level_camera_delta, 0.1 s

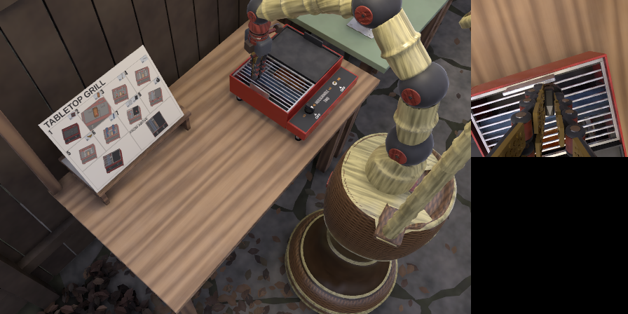R 71 1189 1041, -1 100 0, -57 -1 82, 11. Base. Camera 2218, 0 87 50, 100 0 0

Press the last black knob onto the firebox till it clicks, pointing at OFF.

R558503510500528499489 B500500500
